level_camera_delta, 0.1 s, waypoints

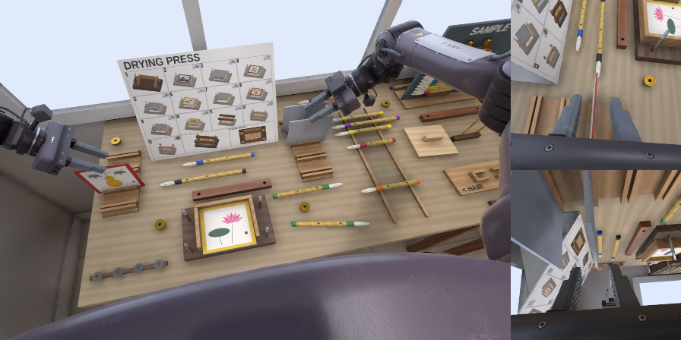R 159 525 503, -77 62 -16, 20 0 -98, 35. L -389 525 337, 64 76 10, 19 -3 -98, 35. Base. Head -12 59. Camera 1457, 0 86 51, 100 0 0

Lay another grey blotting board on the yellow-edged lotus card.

R500511500 L499510501498499499500 B500500500 E501499
